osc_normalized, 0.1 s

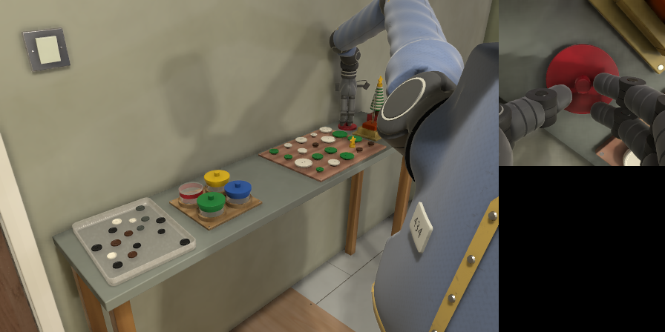R -65 -1203 36, -1 1 -100, 19 98 0, 19, tips 0 -21 176, 15 20 178, -15 20 178. Base. Camera 387 376 612, -2 -90 -44, -100 4 -3

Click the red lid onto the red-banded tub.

[-0.003, 0.003, -0.014, 0.000, 0.000, 0.000, 0.86, 0.000, 0.000, 0.000, 0.000, 0.000, 0.000, 0.000, 0.000, 0.000, 0.000, 0.000, 0.000]
